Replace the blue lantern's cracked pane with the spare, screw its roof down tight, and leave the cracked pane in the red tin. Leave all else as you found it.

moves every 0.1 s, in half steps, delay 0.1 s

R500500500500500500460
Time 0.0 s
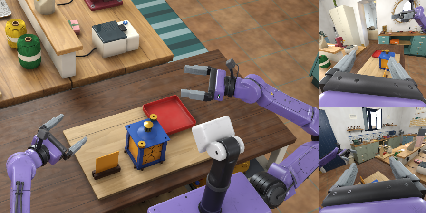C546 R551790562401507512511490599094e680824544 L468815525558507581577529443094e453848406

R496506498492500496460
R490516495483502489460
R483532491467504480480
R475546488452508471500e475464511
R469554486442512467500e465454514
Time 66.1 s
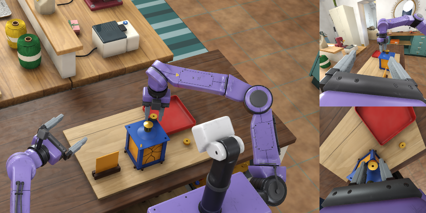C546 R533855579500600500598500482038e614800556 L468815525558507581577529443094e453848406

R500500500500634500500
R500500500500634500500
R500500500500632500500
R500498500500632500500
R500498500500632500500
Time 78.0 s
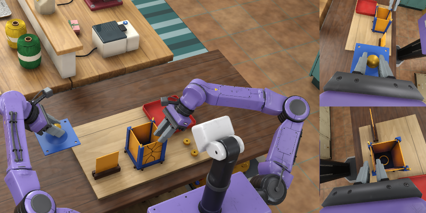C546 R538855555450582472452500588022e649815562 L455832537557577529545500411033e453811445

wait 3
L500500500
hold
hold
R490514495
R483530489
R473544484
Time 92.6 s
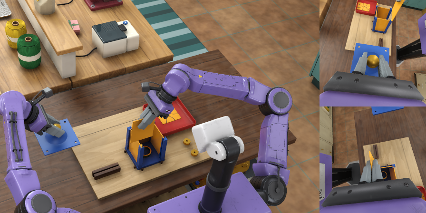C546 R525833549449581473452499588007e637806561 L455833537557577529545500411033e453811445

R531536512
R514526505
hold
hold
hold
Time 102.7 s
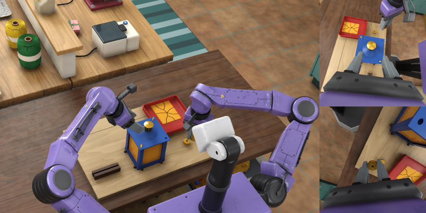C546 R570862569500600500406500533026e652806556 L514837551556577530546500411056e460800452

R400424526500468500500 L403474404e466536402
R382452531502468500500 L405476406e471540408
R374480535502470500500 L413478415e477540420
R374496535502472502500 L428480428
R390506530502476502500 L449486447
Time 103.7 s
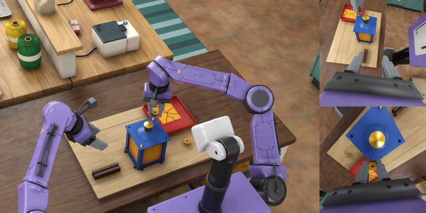C546 R533850579500600500400500499026e614800557 L489829526556577529546500411056e454810430

R500500502500500500500 L500500500
hold
hold
hold
hold
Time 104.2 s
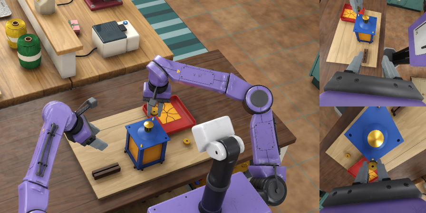C546 R533850579500600500400500499026e614800557 L489829527556577529546500411056e454810430

R500502500
R500508498
R500512498
R500514500
R500514500
R500514500
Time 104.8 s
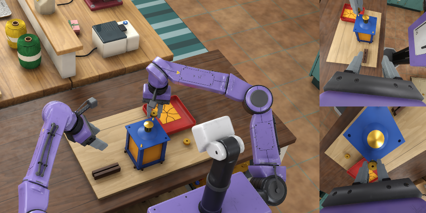C546 R533852579500600500400500499026e614801557 L489829527556577529546500411056e454810430

R500514500
R500514500
R500514500
R500512500
R500510500
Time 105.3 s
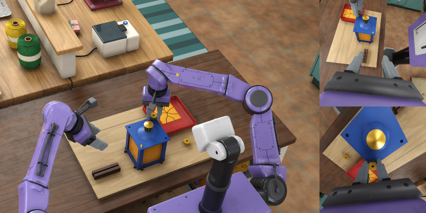C546 R533855579500600500400500499026e614802558 L489829527556577529546500411056e454810430

hold
hold
R500500498500544500500
R500500498500588500500
R500500498500624500500
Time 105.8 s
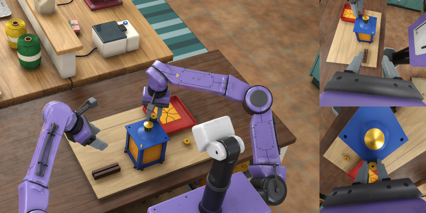C546 R533856579500600500402500520026e615802558 L489829527556577529546500411056e454810430

R500500498500634500500
R500500498500636500500
R500500498500638500500
R500502498500638500500
R500502498498638500500
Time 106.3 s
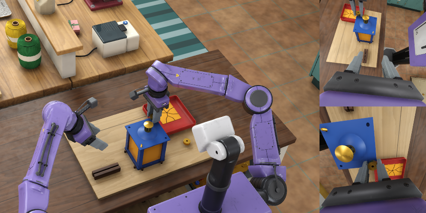C546 R533856579500600500462500593026e614802558 L489829527556577529546500411056e454810430

R498500498498638500500
R498500500500638500500e498494494
R498500500500638500500
R498500500500638500500
R498500500500638500500
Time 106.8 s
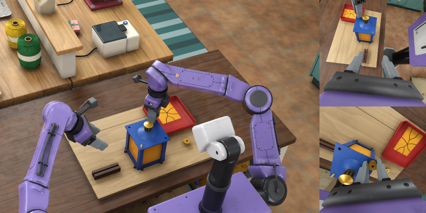C546 R533856579500600500558500581026e614801558 L490829526556577529546500411056e454810430

R500500500500638500500
R500500500500638500500
R500500500500638502500
R500500500500638502500
R500500500500638500500
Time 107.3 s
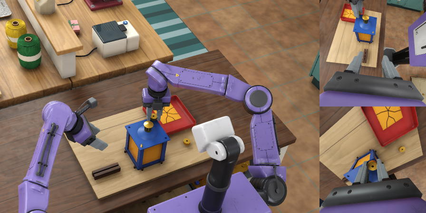C546 R533856579500600500600500494026e614801557 L489829527556577529546500411056e454810430

R500500500500636502500
R500500500500636502500
R500500500500638502500e498492494
R500500500500638502500
R500500500500638500500
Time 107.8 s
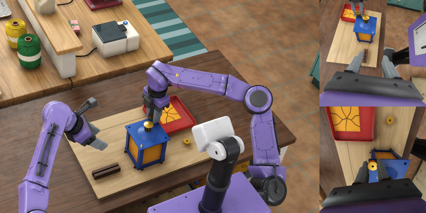C546 R533856579500600500549500413026e614800556 L489829527556577529546500411056e454810430

R500500500500638500500
R500500500500638500500
R500500500500630500500
R500500500500594500500
hold
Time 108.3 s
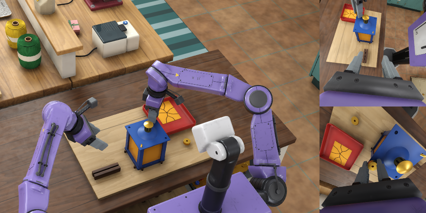C546 R533856579500600500459500409026e614798555 L489829527556577529546500411056e454810430

hold
hold
hold
hold
R500500498500456500512
R500500498500410500500
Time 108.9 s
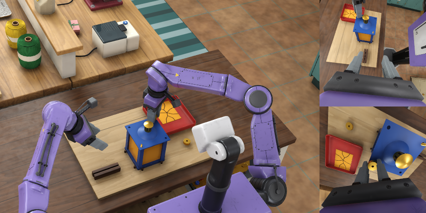C546 R533856579500600500453500412026e614798555 L489829527556577529546500411056e454810430

R500500500500374500500
R500500500500362500500
R500500500500360500500
R500500500500360500500
R500500500500360500500
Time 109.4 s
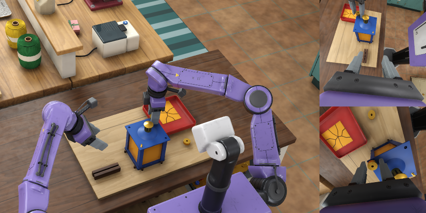C546 R533856579500600500540500408038e614800557 L489829527556577529546500411056e454810430

R500500500500360500500
R500500500500360500500
R500500500500360500500
R500500500500358500500
R502500500500358500500
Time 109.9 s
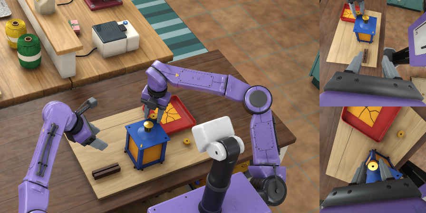C546 R533856579500600500599500486038e614801557 L489829527556577529546500411056e454810430

R502500500500360500500
R502500500500360502500
R500500500500360502500
R500500500500360500500
R500498500500360500500
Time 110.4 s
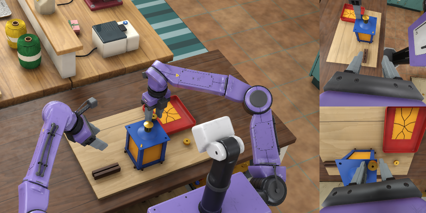C546 R533856579500600500563500578038e614802558 L489829527556577529546500411056e454810430

R500498500500360500500
R500500500500358500500
R500500500500358500500
R500500500500360500500
R500500500500360500500
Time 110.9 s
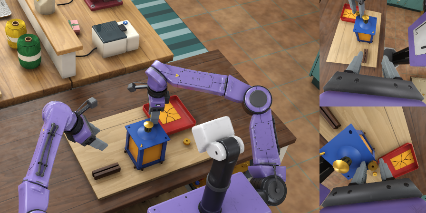C546 R533856579501600500466500594038e614802558 L489829527556577529546500411056e454810430

R500500500500360500500
R500500498500358500500
R500500498500360500500
R500500500500360500500
R500500500500360500500
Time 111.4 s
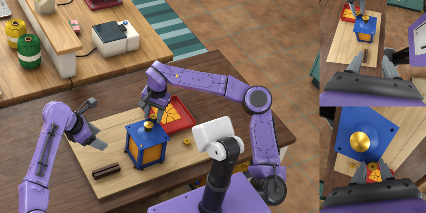C546 R533856579500600500402500520038e614803559 L489829527556577529546500411056e454810430

R500500500500374500474
R502500500500450500500
R500500500500538500500e498494496
R500498500500606500500
R500498500500632500500
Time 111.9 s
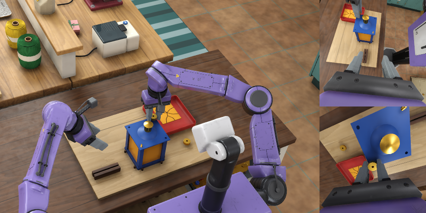C546 R533856579500600501402500479025e614802558 L489829527556577529546500411056e454810430

R502498500500640500500
R502498500500640500500
R502498500500642500500
R502498500500642500500
R502498500500642500500
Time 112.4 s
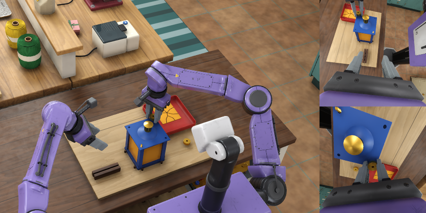C546 R533856579500600500430500572025e614802558 L489829527556577529546500411056e454810430

R502498500500640500500
R502498498500640500500
R502498498500640500500
R502498498500642500500
R502498498500642500500e500494496
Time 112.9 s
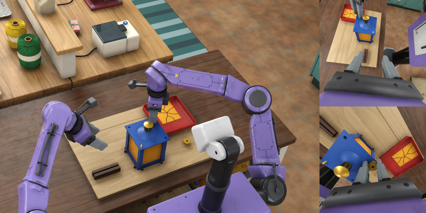C546 R533856579501600500525500597025e614802558 L489829527556577529546500411056e454810430

R502498498500642500500
R502498498500640500500
R502498498500640500500
R502498498500640500500
R502498498500642500500
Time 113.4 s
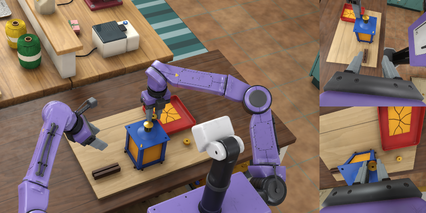C546 R533856579500600500596500528025e614801558 L489829527556577529546500411056e454810430

R500498498500642500500
R500498498500642500500
R500498498500640500500e500490492
R500498498500640500500
R500498498500640500500
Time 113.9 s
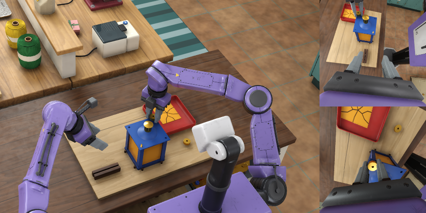C546 R533856579500600500574500432025e614800557 L489829527556577529546500411056e454810430

R500498498500642500500
R500498498500642500500
R500498498500642500500
R500498498500634500500
R500498498500594500500
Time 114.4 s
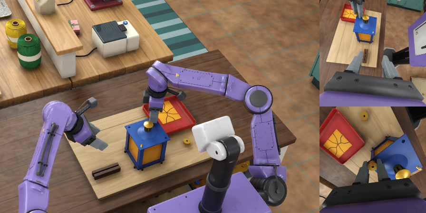C546 R533856579500600500480500402025e614799556 L489829527556577529546500411056e454810430

R500498500500550500500
R500498500500518500500
hold
hold
hold
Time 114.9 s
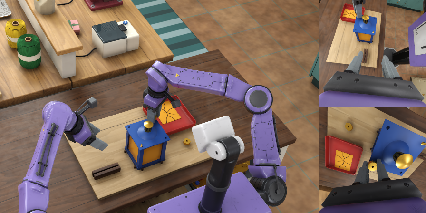C546 R533856579500600500450500413025e614799556 L489829527556577529546500411056e454810430

R500498500500454500513
R500498500500408500500
R500500500500374500500
R500502500500362500500
R500500500500360500500
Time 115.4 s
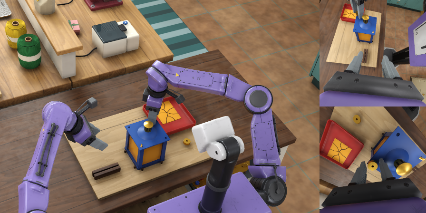C546 R533856579500600500498500400038e614799556 L489829526556577529546500411056e454810430

R500500500502358500500
R500500498502358500500
R500500498500358500500
R500500498500360500500
R500500500500360500500
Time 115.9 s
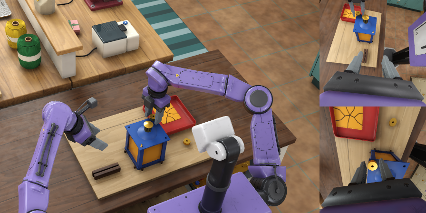C546 R533856579500600500585500448038e614801557 L489829526556577529546500411056e454810430

R500500500500360500500
R500500500500358500500
R500500500500358500500
R500500500500358500500
R502500500500360500500
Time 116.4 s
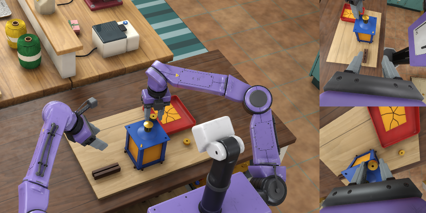C546 R533856579500600499589500546038e614802558 L489829527556577529546500411056e454810430

R502500500500360500500
R500500500500360502500
R500500500500358502500
R500500500500358500500
R500500500500358500500
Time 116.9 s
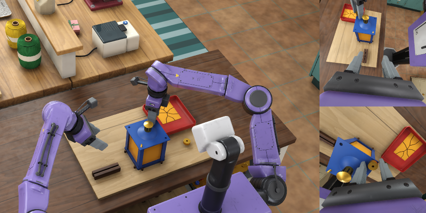C546 R533856579500600500507500600038e614802558 L489829527556577529546500411056e454810430

R500500500500358500500
R500500500500360500500
R500498500500360500500
R500498500500360500500
R500498500500358500500
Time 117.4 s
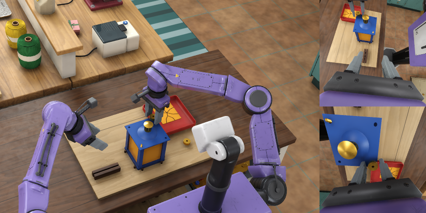C546 R533856579500600500418500557038e614803559 L489829527556577529546500411056e454810430

R500500500500358500500
R502500500500358500500
R502500500500374500474
R500500500500450500500
R500500500500538500500
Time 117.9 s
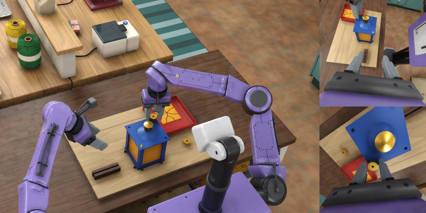C546 R533856579500600500407500463026e615803559 L489829527556577529546500411056e454810430

R500500500500606500500e498494496
R500500500500632500500
R500500500500640500500
R500500500500640500500
R502500500500642500500
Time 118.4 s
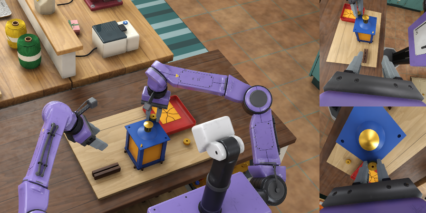C546 R533856579500600500404500527026e614802558 L489829526556577529546500411056e454810430

R502500500500642500500
R502500500500642500500
R502500500500640500500
R502500498500640500500
R502500498500640500500
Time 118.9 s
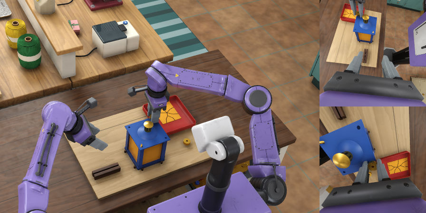C546 R533856579500600500483500599026e614802558 L489829527556577529546500411056e454810430

R502500498500642500500
R502500498500642500500
R502500498500642500500e500492494
R502500498500640500500
R502500498500640500500
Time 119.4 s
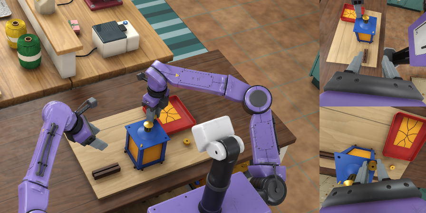C546 R533856579500600500576500565026e614801558 L489829527556577529546500411056e454810430

R502500498500640500500
R500500498500642500500
R500500496500642500500
R500500498500642500500
R500500498500640500500
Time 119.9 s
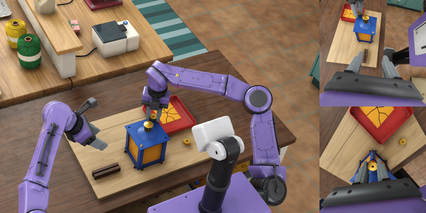C546 R533856579500600500595500468026e614800557 L489829527556577529546500411056e454810430

R500500498500640500500
R500500498500640500500
R500500498500642500500
R500500498500642500500
R500500498500642500500
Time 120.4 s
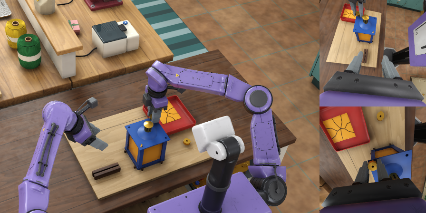C546 R533856579500600500522500402026e614800557 L489829527556577529546500411056e454810430

R500500498500632500500e498490492
R500500498500594500500
R500500500500552500500
hold
hold
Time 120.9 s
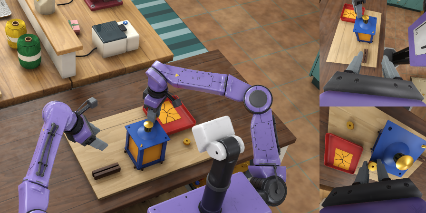C546 R533856579500600500452500412026e614798555 L489829527556577529546500411056e454810430

hold
hold
R500500500500454500512
R498500500500408500500
R500500500500372500500
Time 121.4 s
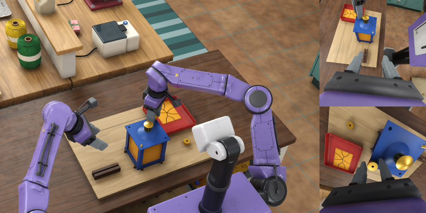C546 R533856579500600500470500405038e614799556 L489829526556577529546500411056e454810430

R500500500500362500500
R500500500500360500500
R500500500500360500500
R500500500500360500500
R500500498500360500500
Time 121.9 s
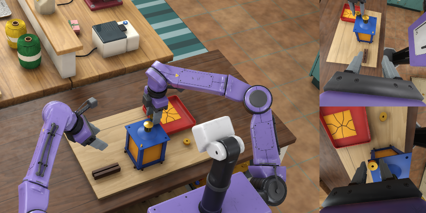C546 R533856579500600500565500424038e614800557 L489829527556577529546500411056e454810430

R500500498500358500500
R500500500500358500500
R500500500500358500500
R500500500500360500500
R500500500500360500500
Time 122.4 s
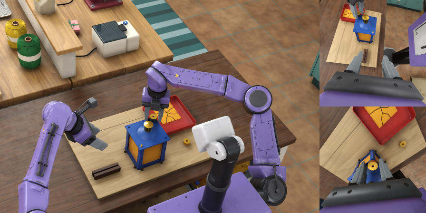C546 R533856579500600500599500517038e614801558 L489829527556577529546500411056e454810430

R500500500500360500500
R500498500500358500500
R502498500500358500500
R502500500500358500500
R502500500500360500500
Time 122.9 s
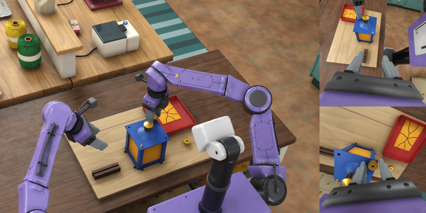C546 R533856579500600500536500593038e614802558 L489829527556577529546500411056e454810430

R500500500500360500500
R500500500500360500500
R500500500500360500500
R500500500500358500500
R500500500500358500500
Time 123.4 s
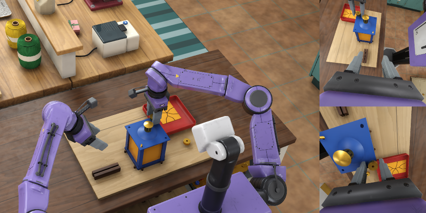C546 R533856579500600500448500585038e614802559 L489829527556577529546500411056e454810430

R500500500500358500500
R500500500500360500500
R500500500500360500500
R500500500500360500500
R500500500500374500474
